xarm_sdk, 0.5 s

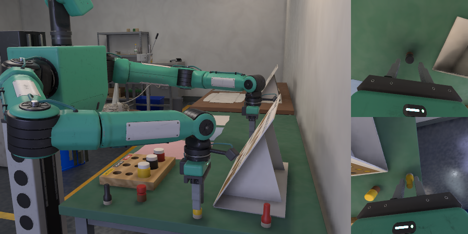R 631 -293 845, 1 0 -100, 0 -100 0, 27. L 731 296 877, 0 0 -100, -1 -100 0, 51. Base. Camera 803 -1066 1250, -28 94 -22, 96 28 -2
right.set_servo_cartesian([631.0, -293.4, 845.0, 179.8, -0.4, -0.1])
right.set_gripper_position(208)
left.set_servo_cartesian([730.9, 295.6, 877.5, -180.0, 0.1, -0.5])
left.set_gripper_position(391)
base.move(0.0, 0.0, 0.0)

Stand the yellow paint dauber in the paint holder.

right.set_servo_cartesian([630.1, -293.6, 845.1, 179.8, -0.3, -0.1])
right.set_gripper_position(136)
left.set_servo_cartesian([730.9, 295.5, 877.5, -180.0, 0.1, -0.5])
left.set_gripper_position(469)
base.move(0.0, -0.1, 0.0)
